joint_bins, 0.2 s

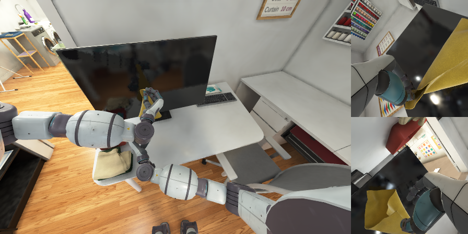R joints 24 14 -72 100 -82 -56 -4, 551 151 486, 89 -35 27, 37 93 0, 51, tips 22 22 153, 30 94 154, 6 93 155. L joints 83 44 -112 126 -42 -82 13, 650 102 684, 86 44 25, -45 89 -1, 0, tips 21 -49 154, 29 -63 155, 8 -61 155. Torso joints 570. Base. Head -5 48. Camera 104 -7 1073, 67 -6 -74, -9 -100 0

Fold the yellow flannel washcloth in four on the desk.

131 127 131 125 129 130 129 98 128 127 128 128 127 128 128 128 128 128 128 128 128 128 128 128 0 128 128 128 128 128 128 128 128 128 128 128 128 128 128 128
